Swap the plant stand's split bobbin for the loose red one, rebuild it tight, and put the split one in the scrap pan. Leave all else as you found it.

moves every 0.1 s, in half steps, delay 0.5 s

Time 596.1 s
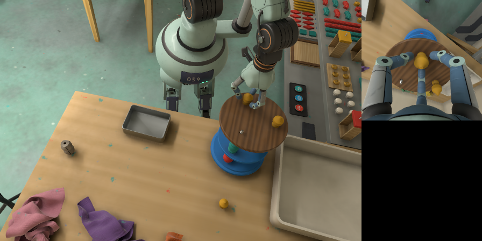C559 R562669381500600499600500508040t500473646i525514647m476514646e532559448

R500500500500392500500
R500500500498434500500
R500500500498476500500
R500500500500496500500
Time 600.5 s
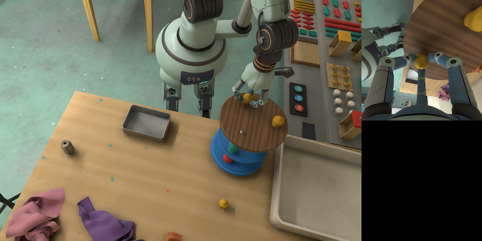C559 R562669381500600499457499410026t500479645i518511645m481510646e532559448

R500502498500542500500
R502502498498538500500m524486485
R502502498498534500500
R500502498500530500500
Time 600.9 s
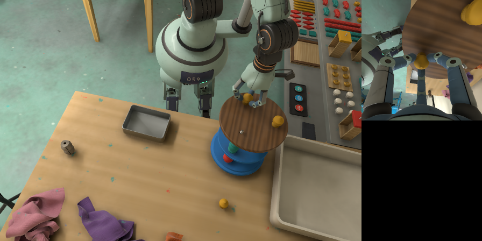C559 R562669381500600499441499419026t500479645i517510645m481510645e532559447

R500502498500526500500
R502502498500524500500i476490487m522484486
R502502498500522500500
R502502498500520500500
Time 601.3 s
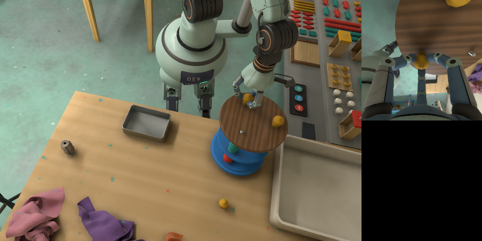C559 R562669381500600499422499438025t500479645i518510645m482511645e532559447

R502502498500518500500i475492487m521482486
R500502498500518500500
R500502498500518500500
R500502498500516500500i474493487m520480486
